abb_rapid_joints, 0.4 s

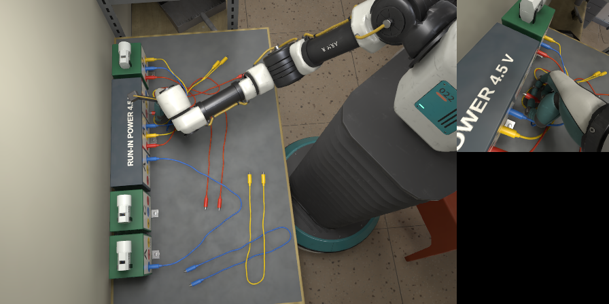R joints 15 27 69 0 -83 127, 438 -538 35, 41 3 -91, -56 -78 -28, 0, tips 20 36 106, 21 56 108, 6 45 62, -10 43 56, -22 42 50. Torso joints 418. Base. Camera 548 -57 1094, -18 -22 -96, -77 64 0
MoveAbsJ [15.5,27.3,69.5,-0.1,-83.2,127.0], vmax, fine, tool0;
g_MoveTo 0.0;
Set_thumb [20.3,35.7,105.9];
Set_index [20.6,56.1,107.8];
Set_middle [6.4,44.8,62.2];
Set_ring [-10.3,43.1,55.7];
Set_little [-22.0,41.9,50.5];
Set_torso [418.2];
Set_base [0.0,0.0,0.0];

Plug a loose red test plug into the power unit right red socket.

MoveAbsJ [18.8,27.6,65.0,0.8,-82.6,121.8], vmax, fine, tool0;
g_MoveTo 0.4;
Set_thumb [22.2,47.7,100.0];
Set_index [21.1,44.1,99.3];
Set_middle [6.4,44.6,62.4];
Set_ring [-10.4,43.3,55.6];
Set_little [-21.6,41.8,50.7];
Set_base [0.1,0.0,0.0];
